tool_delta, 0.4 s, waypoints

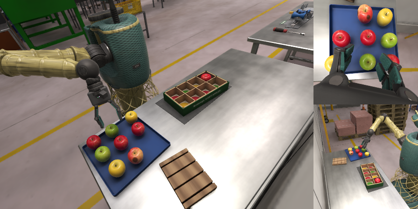R -277 489 473, 19 90 -39, -91 1 -42, 72. Camera 599, -9 67 74, 99 14 0

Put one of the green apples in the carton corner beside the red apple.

R498517512498501502500
